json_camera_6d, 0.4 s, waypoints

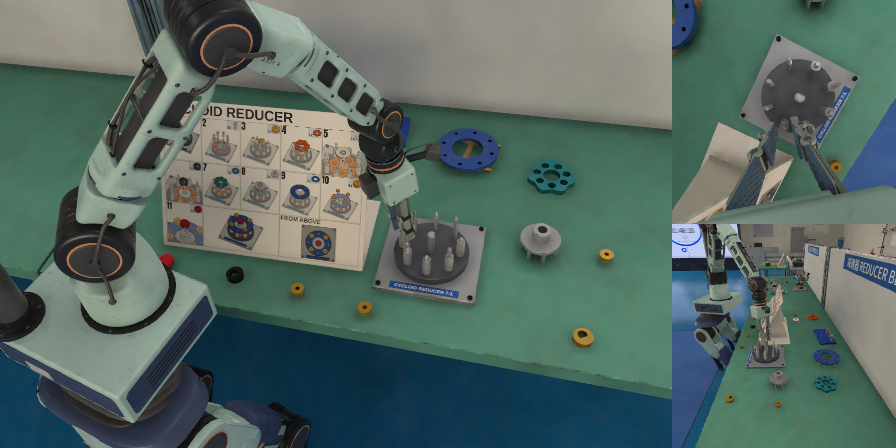R 124 4 1257, 22 61 76, 45 63 -63, 25. Base. Camera 1024, -8 -67 -74
{"arm": {"position": [0.124, 0.004, 1.257], "rotation": [0.867, -0.482, 0.130, 0.446, 0.632, -0.633], "gripper": 0.025}, "base": [0.000, 0.000, 0.000]}

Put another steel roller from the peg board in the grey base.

{"arm": {"position": [0.138, -0.070, 1.230], "rotation": [0.867, -0.480, 0.131, 0.446, 0.633, -0.633], "gripper": 0.025}, "base": [0.000, 0.000, 0.000]}
